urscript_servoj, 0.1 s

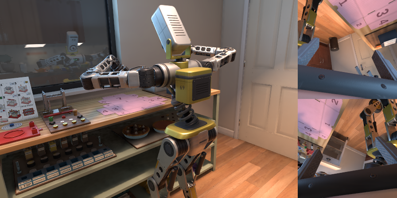R joints 0 101 16 119 -40 80 -102, 316 -257 235, -3 59 -80, -74 -56 -39, 110. L joints 85 47 -71 101 -57 80 -81, 407 84 205, -19 -64 -74, 73 -60 34, 110. Torso joints 417. Base. Camera -765 779 453, 79 -55 -27, -58 -81 -4
servoj([-0.0036, 1.7682, 0.2861, 2.0693, -0.7026, 1.4036, -1.7801]) # right
rq_move(0) # right
servoj([1.4881, 0.8256, -1.2313, 1.7676, -0.9946, 1.3903, -1.4179]) # left
rq_move(0) # left
set_torso([0.417])
set_base([0.000, 0.000, 0.0000])

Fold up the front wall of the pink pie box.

servoj([-0.0145, 1.6487, 0.2262, 2.0590, -0.6231, 1.2344, -1.5657]) # right
servoj([1.3799, 0.9463, -1.2246, 1.8065, -0.8510, 1.1719, -1.2689]) # left
